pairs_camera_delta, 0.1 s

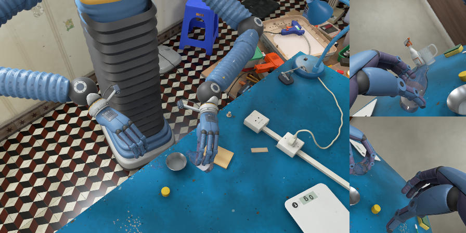R -120 97 903, 39 80 46, 62 13 -77, 61, tips 15 4 144, 23 79 142, 6 79 142, -10 80 137. L 83 138 963, -16 98 14, -12 -16 98, 40, tips 15 -17 145, 24 -73 143, 6 -71 143, -10 -65 137. Camera 916, 0 -62 -79

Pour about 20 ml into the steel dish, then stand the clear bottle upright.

R: position x=+0 y=+0 z=+0 grip=+1 thumb thumb_x=+0 thumb_y=+0 thumb_z=+0 index index_x=+0 index_y=-1 index_z=+0 middle middle_x=+0 middle_y=+0 middle_z=+0 ring ring_x=+0 ring_y=+0 ring_z=+0 | L: position x=+3 y=-2 z=-7 rotation rx=+2.1 ry=-6.7 rz=+4.9 grip=-15 thumb thumb_x=+2 thumb_y=-27 thumb_z=-1 index index_x=-2 index_y=+19 index_z=-6 middle middle_x=+0 middle_y=+11 middle_z=-3 ring ring_x=+0 ring_y=+3 ring_z=-1
